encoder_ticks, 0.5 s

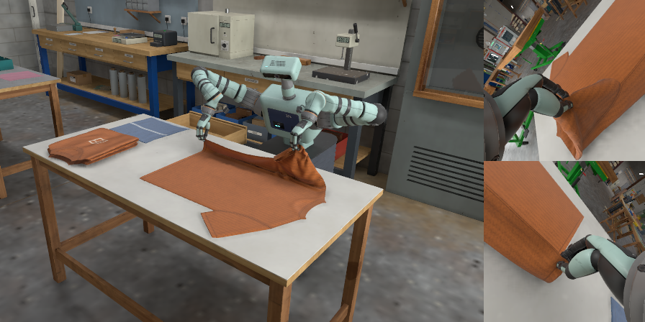R joints 136 77 -101 116 -120 79 -132, 582 -181 877, -10 0 -100, 100 -1 -10, 0, tips 15 40 101, 18 48 105, 5 46 104. L joints 120 98 -74 110 115 -87 66, 581 311 962, -1 0 -100, -100 6 1, 0, tips 15 -39 102, 18 -49 106, 3 -40 103. Torso joints 71. Base. Camera 1951 1064 1575, -73 -55 -40, -61 79 3
3591,2924,901,3363,685,2947,546,0,15,40,101,18,48,105,5,46,104,3417,3158,1211,3302,3362,1055,2794,0,15,-39,102,18,-49,106,3,-40,103,71,0,0,2048

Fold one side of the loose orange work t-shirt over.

3571,2883,902,3271,746,2948,473,0,17,65,85,17,25,93,4,37,99,3377,3056,1211,3145,3385,1074,2643,0,18,-68,83,16,-21,91,4,-34,99,71,0,0,2048
